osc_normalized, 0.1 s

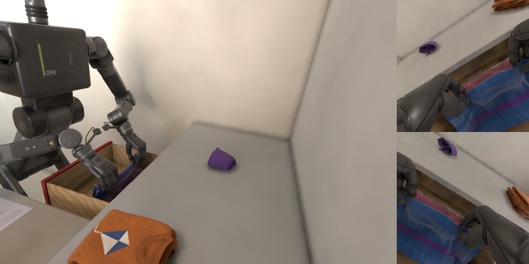R 339 -69 758, 1 16 -99, 100 9 2, 1, tips 17 43 122, 21 59 126, 4 59 125, -13 52 122, -28 54 109. L 325 99 758, 3 -15 -99, -100 -8 -2, 0, tips 17 -42 122, 22 -59 126, 4 -57 124, -13 -52 121, -28 -54 109. Base. Camera 875 -593 1304, -32 86 -40, 92 38 9

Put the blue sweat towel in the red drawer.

[0.041, 0.005, -0.026, 0.004, -0.039, -0.006, 0.99, 0.000, 0.000, 0.000, 0.000, 0.000, 0.000, 0.000, 0.000, 0.000, 0.000, 0.000, 0.000, 0.000, 0.000, 0.000, 0.038, 0.004, -0.024, -0.002, -0.038, 0.000, 1.00, 0.000, 0.000, 0.000, 0.000, 0.000, 0.000, 0.000, 0.000, 0.000, 0.000, 0.000, 0.000, 0.000, 0.000, 0.000, 0.000, 0.000, 0.000]
